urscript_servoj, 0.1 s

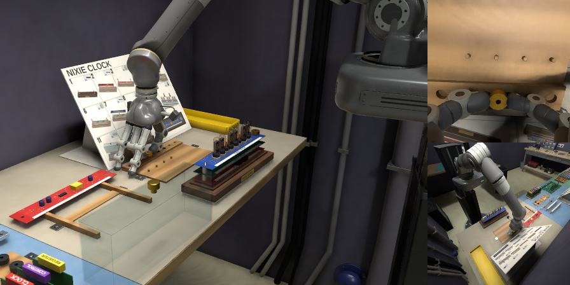R joints 18 65 22 84 -45 44 -70, 671 -33 18, 0 0 -100, 21 98 0, 19, tips 0 -23 157, 30 108 170, 0 20 160, -30 96 176. Torso joints 891. Base. Camera 135 1078 541, 27 -89 -36, -95 -30 3
servoj([0.3158, 1.1364, 0.3801, 1.4637, -0.7790, 0.7609, -1.2226])
rq_move(223)
set_thumb([0.000, -0.023, 0.157])
set_index([0.030, 0.108, 0.170])
set_middle([0.000, 0.020, 0.160])
set_ring([-0.030, 0.096, 0.176])
set_torso([0.891])
set_base([0.000, 0.000, 0.0000])

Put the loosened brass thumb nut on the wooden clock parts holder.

servoj([0.3158, 1.1387, 0.3812, 1.4597, -0.7810, 0.7674, -1.2342])
rq_move(217)
set_thumb([0.000, -0.025, 0.157])
set_index([0.030, 0.108, 0.171])
set_middle([0.000, 0.022, 0.160])
set_ring([-0.030, 0.096, 0.177])
